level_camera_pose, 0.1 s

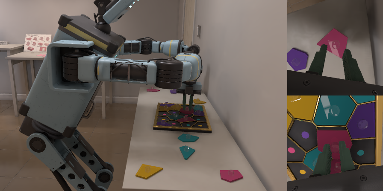R 213 420 1203, -1 100 0, 99 1 -11, 16. L 310 417 1653, 0 100 1, 85 0 -53, 31. Base. Camera 472, 1 29 96, 100 -2 0
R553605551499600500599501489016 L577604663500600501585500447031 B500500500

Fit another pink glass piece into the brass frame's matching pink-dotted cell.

R553605551499600501600501490000 L577604663500600501585500448031
